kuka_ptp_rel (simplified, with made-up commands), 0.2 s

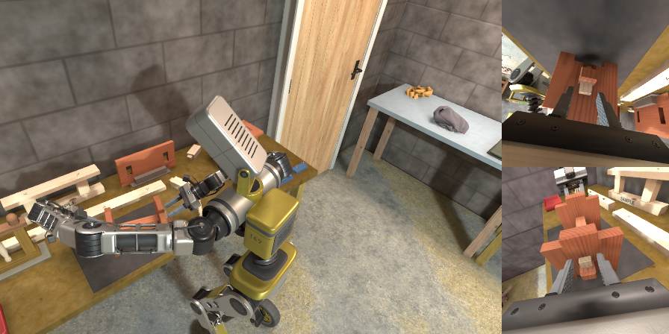R joints 54 30 -82 131 -161 51 45, 346 92 104, 43 78 -46, 88 -48 1, 42. L joints 98 48 -121 52 -30 98 57, 469 321 105, -33 -64 -69, 88 -48 1, 42. Torso joints 356. Base. Camera -378 658 1084, 41 -65 -63, -80 -59 8

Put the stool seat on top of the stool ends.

R: PTP_REL {A1 4.43, A2 5.40, A3 2.84, A4 3.73, A5 8.84, A6 0.54, A7 -1.46}
R: GRIP(39.3)
L: PTP_REL {A1 1.87, A2 -3.76, A3 1.45, A4 -6.99, A5 0.64, A6 5.87, A7 1.47}
